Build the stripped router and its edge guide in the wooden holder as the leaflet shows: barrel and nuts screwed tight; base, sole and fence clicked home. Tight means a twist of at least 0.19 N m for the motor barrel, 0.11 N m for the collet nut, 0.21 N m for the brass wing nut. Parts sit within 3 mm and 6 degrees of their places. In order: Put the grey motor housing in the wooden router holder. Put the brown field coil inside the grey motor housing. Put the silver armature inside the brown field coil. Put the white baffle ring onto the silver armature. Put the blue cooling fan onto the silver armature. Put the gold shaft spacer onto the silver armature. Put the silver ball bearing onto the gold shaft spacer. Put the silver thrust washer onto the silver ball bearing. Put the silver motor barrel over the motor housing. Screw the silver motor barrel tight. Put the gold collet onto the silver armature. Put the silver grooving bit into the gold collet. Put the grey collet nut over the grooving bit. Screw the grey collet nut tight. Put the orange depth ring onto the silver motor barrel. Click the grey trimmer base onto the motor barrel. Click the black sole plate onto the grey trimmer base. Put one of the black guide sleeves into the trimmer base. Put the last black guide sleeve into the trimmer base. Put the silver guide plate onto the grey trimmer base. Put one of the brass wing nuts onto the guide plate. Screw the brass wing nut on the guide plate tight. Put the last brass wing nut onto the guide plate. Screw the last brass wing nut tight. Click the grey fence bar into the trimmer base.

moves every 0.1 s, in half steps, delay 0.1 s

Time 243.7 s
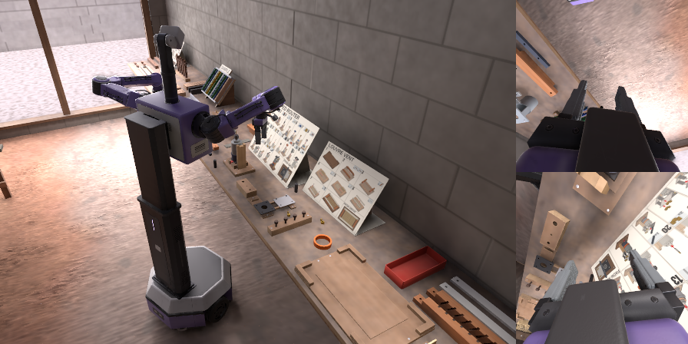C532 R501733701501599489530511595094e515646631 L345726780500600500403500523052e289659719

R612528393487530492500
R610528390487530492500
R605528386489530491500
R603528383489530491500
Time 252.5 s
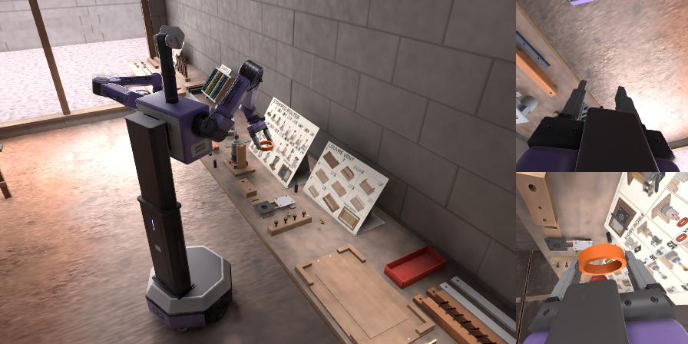C532 R508729680543584467565497576079e490620643 L345726780500600501403500523052e289659719

R395462612496476499500
R392462608495476497500
R390462606495476497500
R389460604495478497500
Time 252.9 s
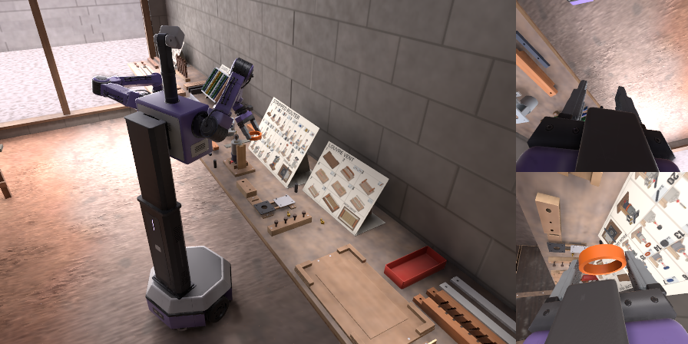C532 R490722700548583471554498584079e479621655 L345726780500600501403500523052e289659719

R391464600495478497500
R395478598495478497500e436542563
R405502586495480497500e461562566
R434546560e497580565
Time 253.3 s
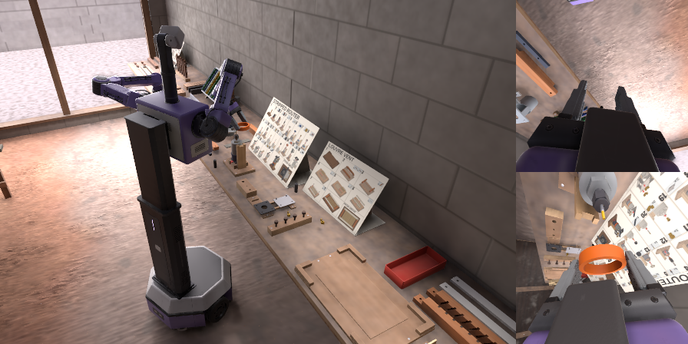C532 R473716716554581475543499590079e467625664 L345726780500600501403500523052e289659719

R464584533498492498500e522590557
R488602514e533588548
R499602504e530580538
R500592500e526570529
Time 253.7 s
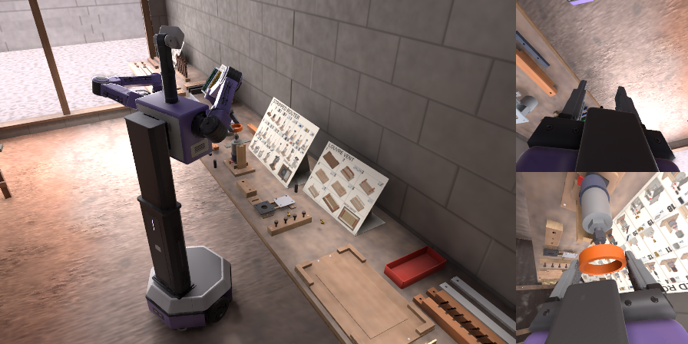C532 R464726724556579477538501593079e467638674 L345726780500600501403500523052e289659718

R500576498502500500500e523560521
R500550498e518544514
Re511524507
hold
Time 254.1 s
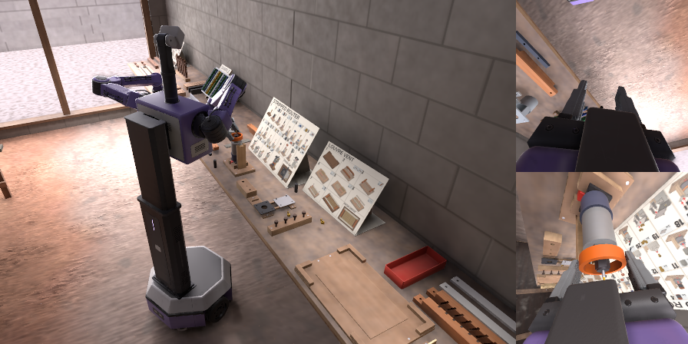C532 R464739724556579477538500593079e471648678 L345726780500600501403500523052e289659719

R500504498
hold
hold
R500504500
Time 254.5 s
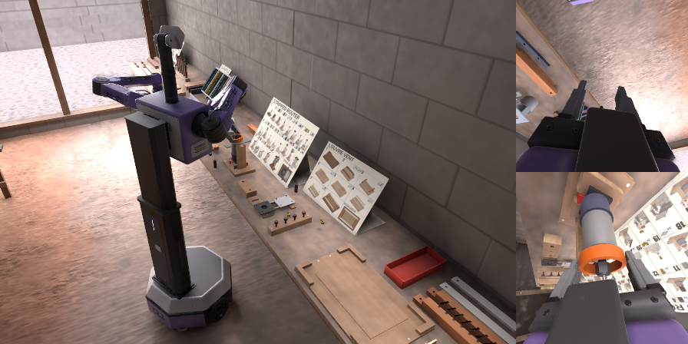C532 R464740724556579477538500593079e472649678 L345726780500600501403500523052e289659719

R500508500
R500512500
R500512498
hold
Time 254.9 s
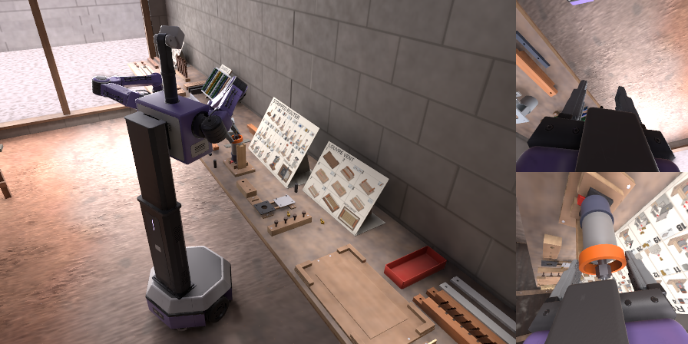C532 R464741724556579477538500593079e472650679 L345726780500600500403500523052e289659719

R502506498
hold
R506502499500500502500
R506502499501500506500
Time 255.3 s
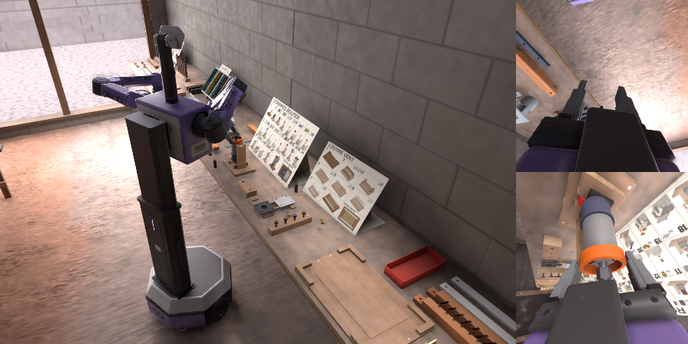C532 R464742724556579477538500593079e472650679 L345726780500600500403500523052e289659719

R504504499503500510500
R502504498506500513500
R502506498506500513500
R502506498
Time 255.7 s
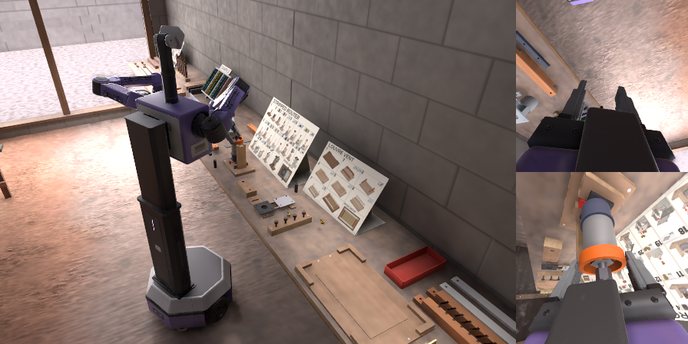C532 R465743724553582478538500593079e475650678 L345726780500600500403500523052e289659719

R500506500
hold
hold
hold
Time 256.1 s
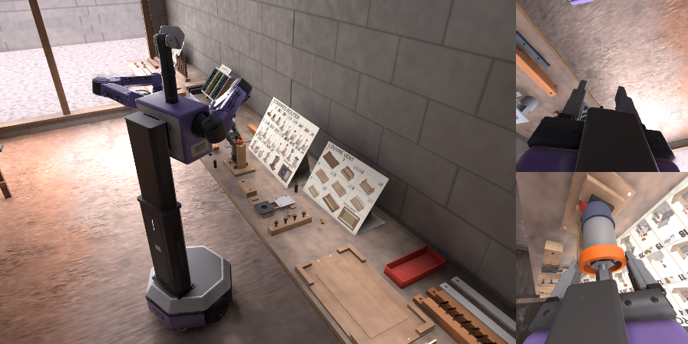C532 R465744724550584480538500593079e477651677 L345726780500600500403500523052e289659719

hold
R500518500
R500536500
R500554500
R500564500
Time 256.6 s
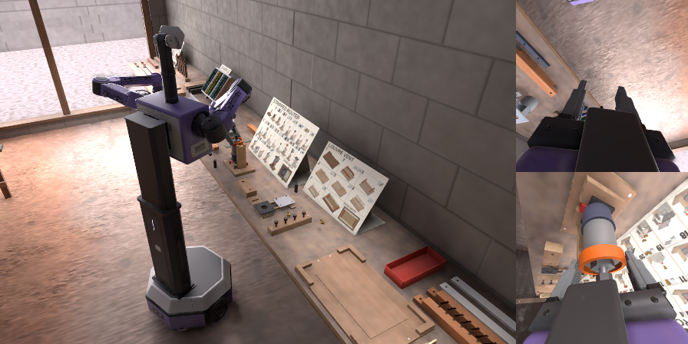C532 R465746724550584480538500593079e477652678 L345726780500600501403500523052e289659719

R500568498
R500566498
R500552498
R498536500
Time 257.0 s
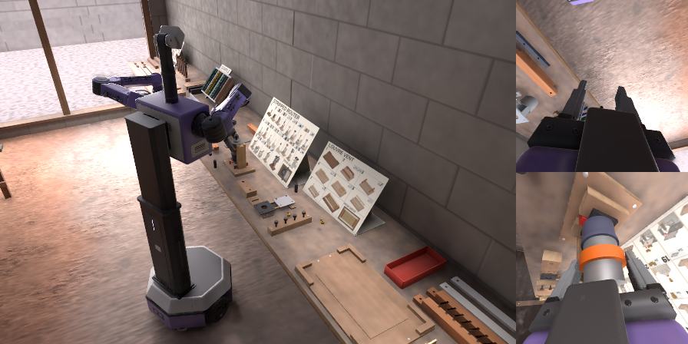C532 R465755724550584480538500593079e476659680 L345726780500600500403500523052e289659719

R500520500
hold
hold
hold
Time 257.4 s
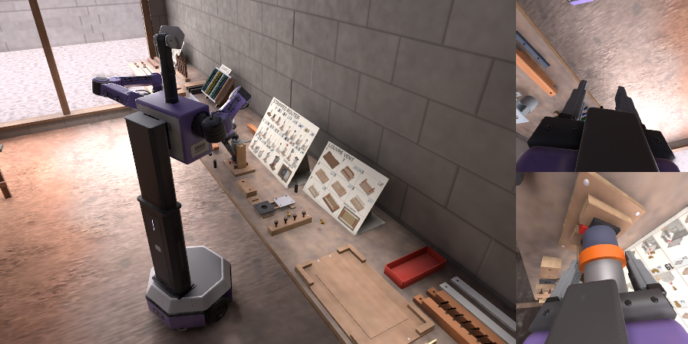C532 R465761724550584480538500593079e476663681 L345726780500600501403500523052e289659719

hold
R502502500500500500515
hold
hold
hold
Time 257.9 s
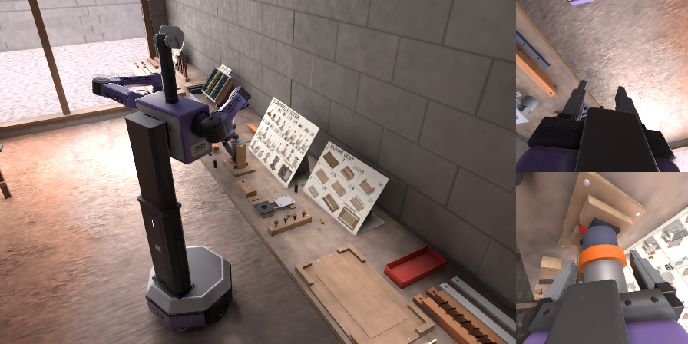C532 R465761724550584480537500593094e476663681 L345726780500600500403500523052e289659719

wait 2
R500472498
R500444500
R500406500
R500380500
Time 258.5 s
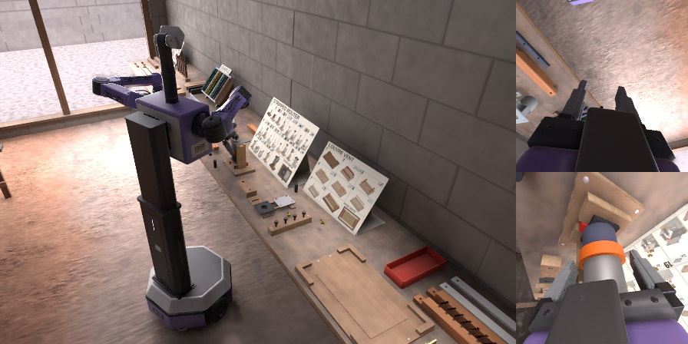C532 R465759724550584480537500593094e477660680 L345726780500600500403500523052e289659719

R504360497500502502500e507404465
R511356494502504502500
R540370482506510503500
R571392470511518505500
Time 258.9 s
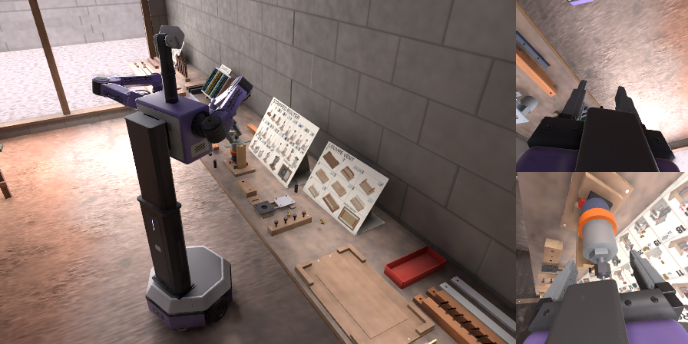C532 R466738724549585481538499593094e478647675 L345726780500600500403500523052e289659719

R601430460517524506500
R622462449519530507500
R631486439521534507500
R632496433521536509500
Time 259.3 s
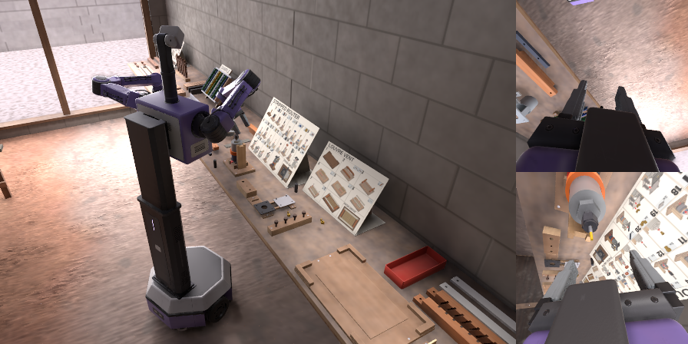C532 R479724718545588482548493588094e490637663 L345726780500600500403500523052e289659719

R629500423521538509500
R624500418521538509500
R618500409521540509500
R614500403519540509500
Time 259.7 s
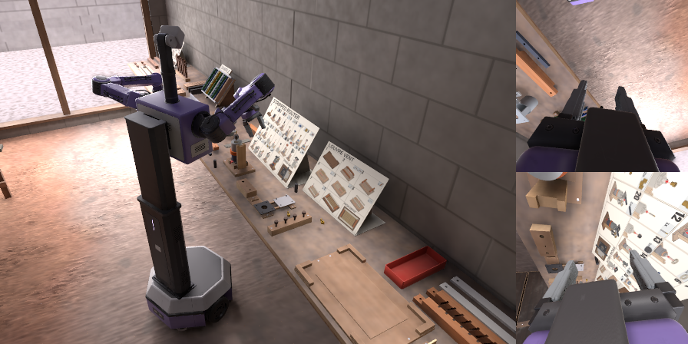C532 R499724707537592485565486575094e505636644 L345726780500600500403500523052e289659719

R607500396519540509500
R602500391518540512500
R593500384518540512500e527532345
R586500379516542512500
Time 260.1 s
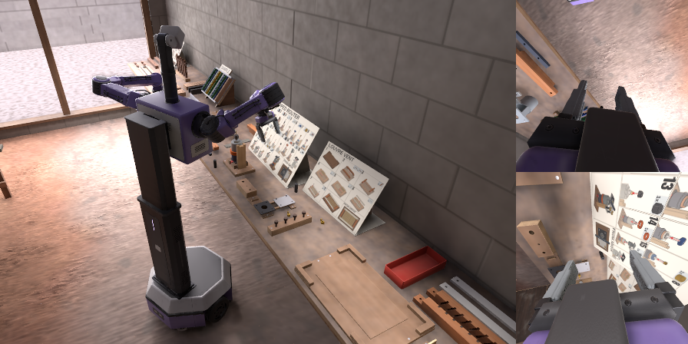C532 R517724691529595489580483557094e515640621 L345726780500600500403500523052e289659719

R579500374514542512500
R570500369514544512500
R558502369512542512500e486610342
R547502372512540512500e477660354
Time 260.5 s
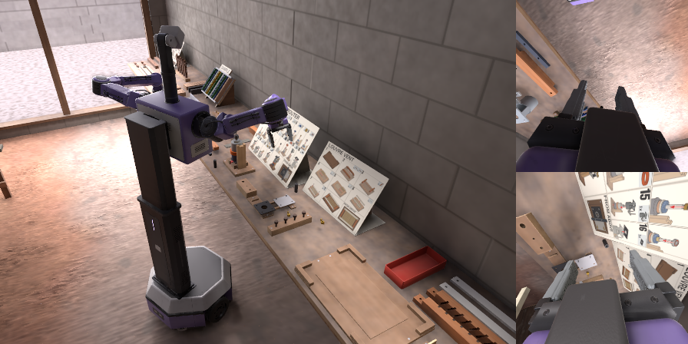C532 R530723672520598493592484536094e516648595 L345726780500600500403500523052e289659719

R533502378510538515500e464714374
R524504382508538515500e448720402
R517504376508540515500e433682429
R518504366506544515500e422628436
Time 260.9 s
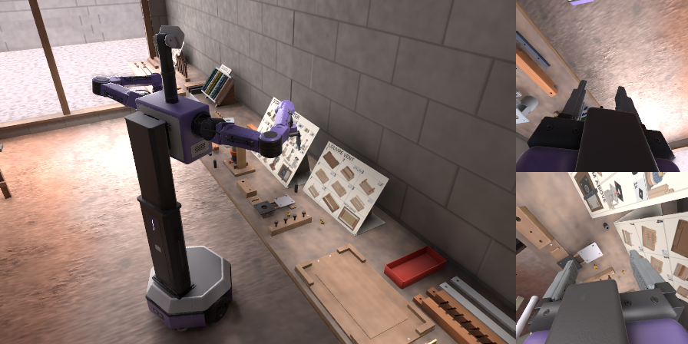C532 R537723652511599497598489515094e511677573 L345726780500600500403500523052e289659719

R519500362504546516500e421584438
R517498374502540514500
R514498399502532512500
R509498438
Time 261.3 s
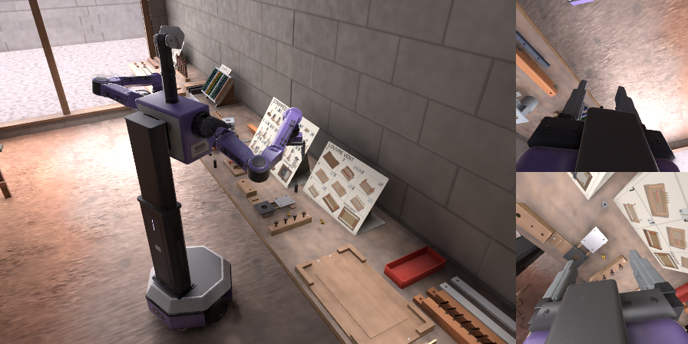C532 R540724633503600501600497492094e499696563 L345726780500600500403500523052e289659719

hold
hold
hold
hold
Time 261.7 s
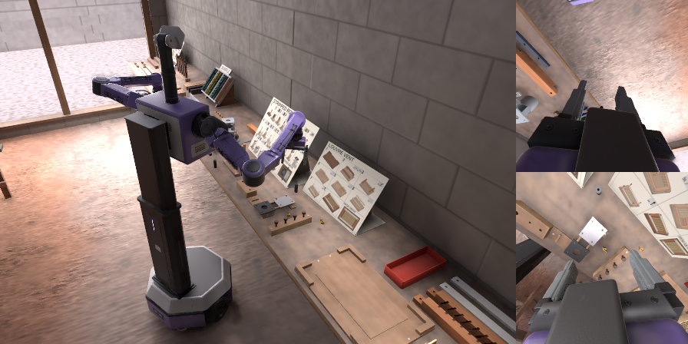C532 R541723625499600501599501484094e495697560 L345726780500600501403500523052e289659719

hold
B500500498
B500500490
B500500476
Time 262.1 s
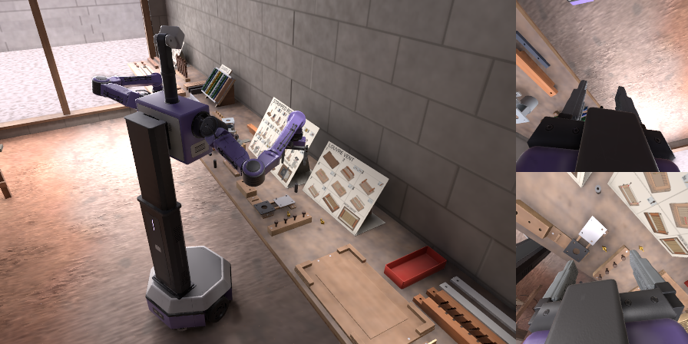C532 R541723625499600500599501484094e495697560 L346726780500600501403500523052e289659719

R502500498 L502500500 B500500461
R501500496 B500500448
L504498499 B500500438
R499500496 B500500431
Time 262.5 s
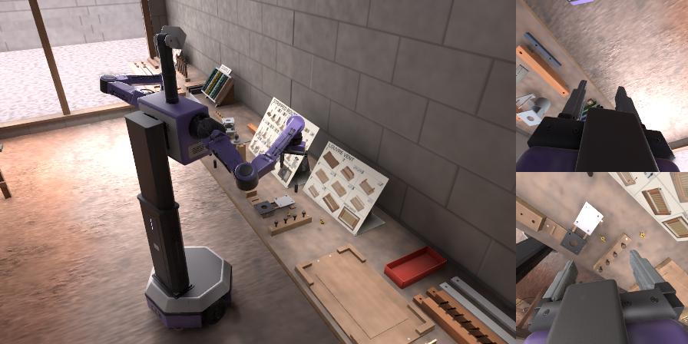C532 R539723613500600500597501476094e486697550 L357726784500600500405500530052e298659729

L502500500 B500500426
L502500500 B500500425
B500500426
B500500430
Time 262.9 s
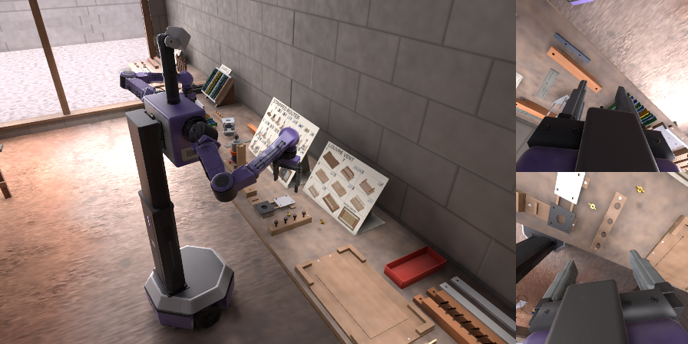C532 R531723582500600501590501456094e465697532 L388726788500600500413500549052e320660747

L500500500 B500500436
B500500446
B500500458
R500500502 L496500503 B500500472
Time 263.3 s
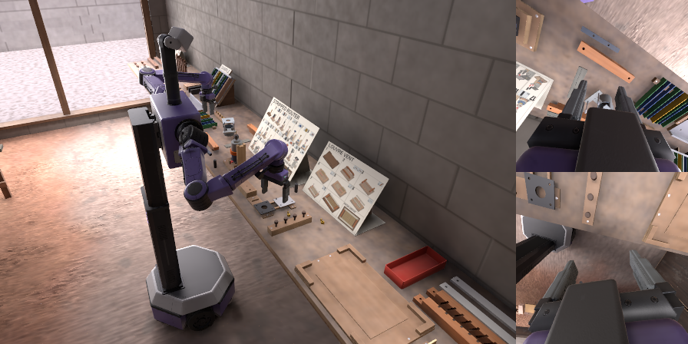C532 R515723553500600501578501438094e444697520 L421726785500600500426500567052e342660759

B500500486
R503500504 L496500503
hold
L498500500
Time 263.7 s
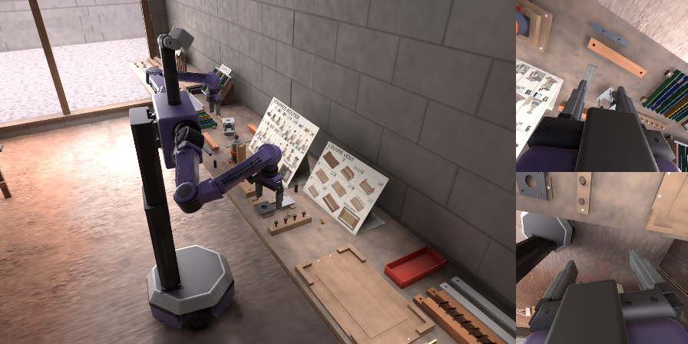C532 R511723547500600501575501434094e438697517 L429726783500600500430500571052e348659761

hold
hold
hold
L507508521500488500540
L515516546500474500540
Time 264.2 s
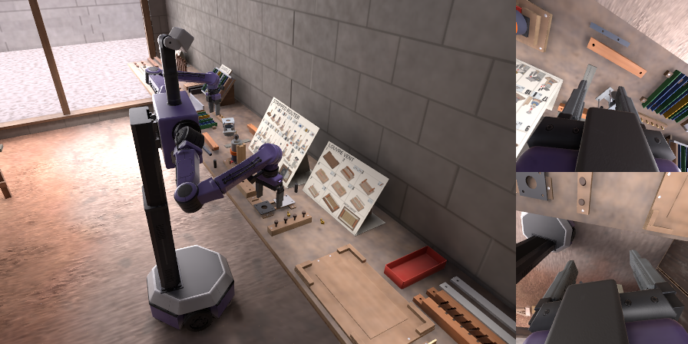C532 R511723547500600501575501434094e438697517 L428726783500600500430500571052e348659761

L525530579500456500533
L533540604500442500500
L537546622500432500500
L541550632500426500500
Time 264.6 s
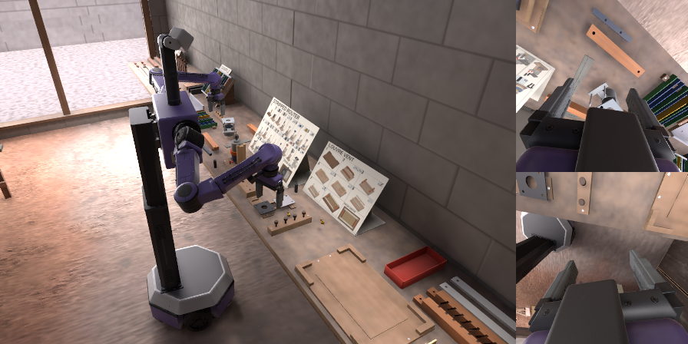C532 R511723547500600501575501434094e438697517 L431730793500600500417500556094e353663765

L541550636500424500500
L543550635502422500500
L543548631502424500500
L540548624502430500500
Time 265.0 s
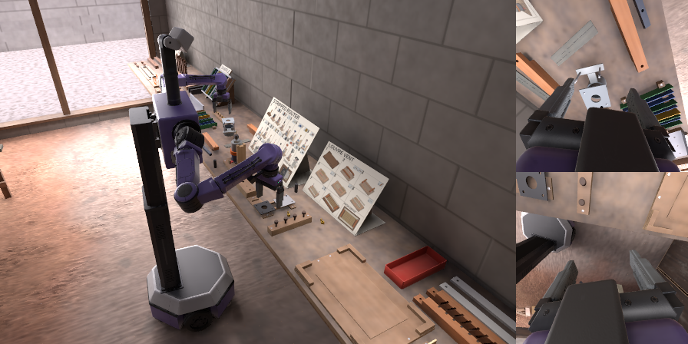C532 R511723547500600501575501434094e438697517 L438738814500600499402500519094e366672771

L529548595502446500500
L519546562502464500500
L508534531504480499500
hold
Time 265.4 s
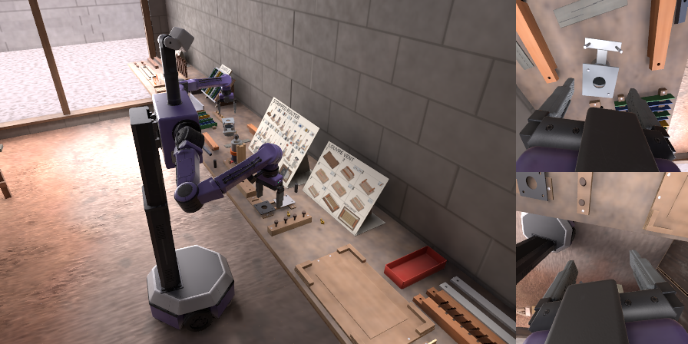C532 R511723548500600501575501434094e438697517 L444745830500600498401500487094e382681774

L501506506
hold
hold
hold
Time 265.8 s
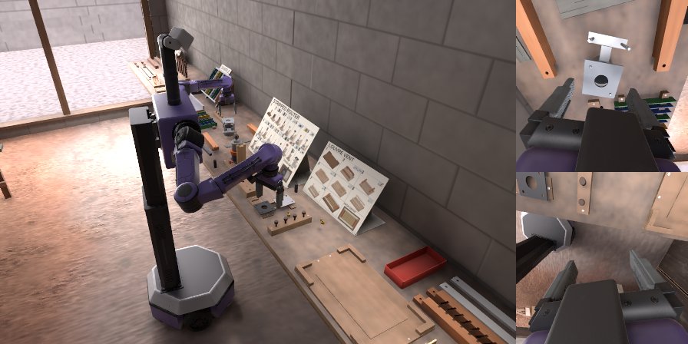C532 R511723547500600501575501434094e438697517 L444747832501600500402501483094e384682774

hold
hold
L498516500
L498536502
L500562502
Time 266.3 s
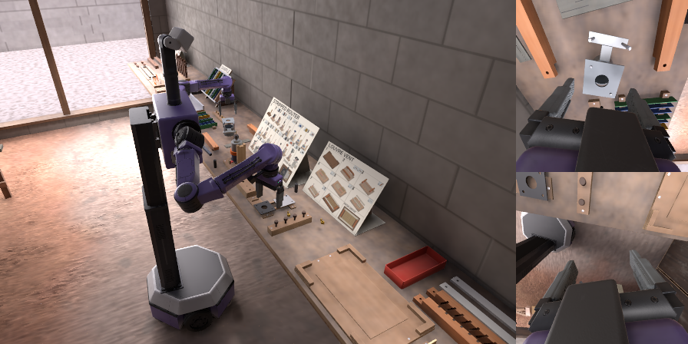C532 R511723547500600501575501434094e438697517 L444748832501600500402501483094e384682774

L500576502e516530496
L500576500
L500562500
L500540500500498500500
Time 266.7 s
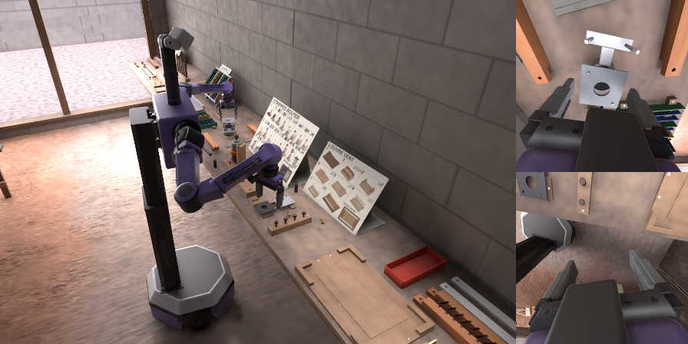C532 R511723547500600501575501434094e438697517 L444758832500600500401500483094e386686774

hold
hold
hold
hold
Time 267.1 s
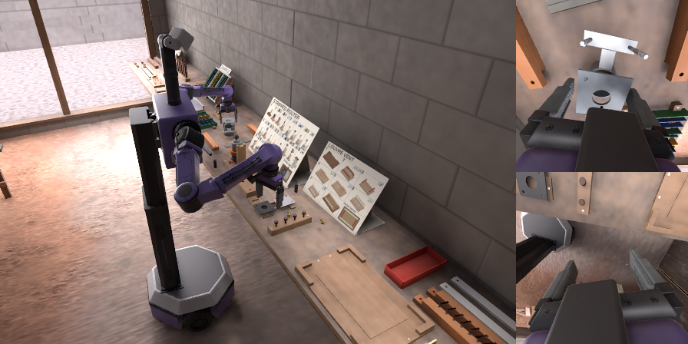C532 R511723547500600501575501434094e438697517 L444763832501600500402500482094e387688773

L500500500500500500460
L500500500500500500460
L500500500500500500460
L500500500500500500490
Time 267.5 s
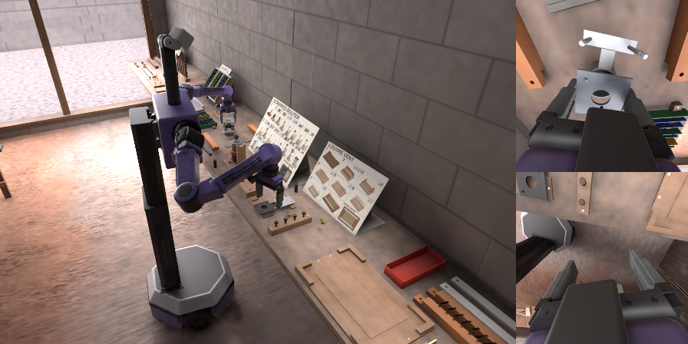C532 R511723547500600501575501434094e438697517 L444763832501600500402501482082e387688773

L500500500500500500490
L500500500500500500490
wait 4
L500478498
L503456494
L514428474500498500500
L529412447
L543406421498494500500
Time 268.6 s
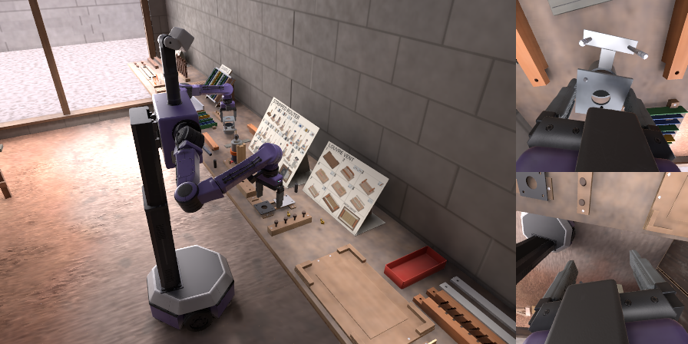C532 R511723548500600501575501434094e438697517 L445758831500600500402500482082e385686774

L553412400498492498500
L559418387496490499500
L560422381496490499500
L555424377496492499500
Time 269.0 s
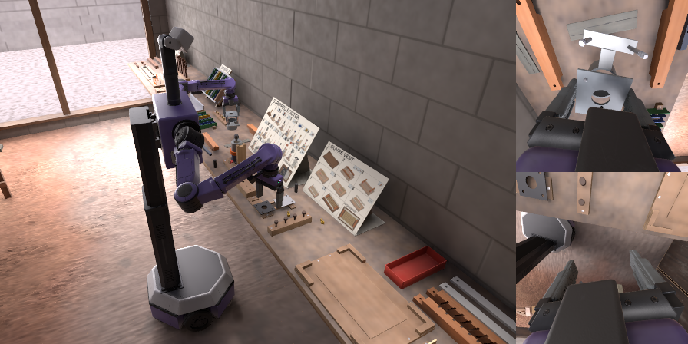C532 R511723547500600501575501434094e438697517 L452745818501600500402501478082e380680774

L553426373496492499500
L548428370496490499500e504494499
L544430367496490499500e508500501
L540430365496490499500
